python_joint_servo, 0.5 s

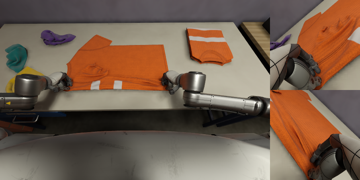R joints 26 61 -68 137 9 -67 68, 458 -185 840, 1 0 -100, 94 34 1, 15, tips 16 35 135, 24 66 135, 6 66 135, -11 66 131. L joints 41 92 -95 127 -6 -36 103, 455 400 838, 0 0 -100, -100 6 0, 7, tips 17 -40 133, 25 -63 135, 6 -64 135, -11 -59 131. Torso joints 751. Base. Head 0 62. Camera 117 1 1430, 47 0 -88, 0 -100 0
right.servo_j([0.447, 1.056, -1.180, 2.390, 0.157, -1.177, 1.184])
right.gripper.move(0.015)
right.move_thumb(0.016, 0.035, 0.135)
right.move_index(0.024, 0.066, 0.135)
right.move_middle(0.006, 0.066, 0.135)
right.move_ring(-0.011, 0.066, 0.131)
left.servo_j([0.711, 1.612, -1.660, 2.217, -0.099, -0.635, 1.795])
left.gripper.move(0.007)
left.move_thumb(0.017, -0.040, 0.133)
left.move_index(0.025, -0.063, 0.135)
left.move_middle(0.006, -0.064, 0.135)
left.move_ring(-0.011, -0.059, 0.131)
torso.move(0.751)
base.move(0.000, 0.000, 0.000)
head.move(-0.002, 1.083)

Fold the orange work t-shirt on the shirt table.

right.servo_j([0.383, 1.068, -1.200, 2.453, 0.086, -1.212, 1.202])
right.move_thumb(0.016, 0.036, 0.134)
right.move_index(0.024, 0.065, 0.136)
right.move_middle(0.006, 0.067, 0.137)
left.servo_j([0.680, 1.657, -1.707, 2.265, -0.217, -0.645, 1.875])
left.gripper.move(0.010)
left.move_thumb(0.016, -0.038, 0.134)
left.move_middle(0.006, -0.065, 0.135)
torso.move(0.750)
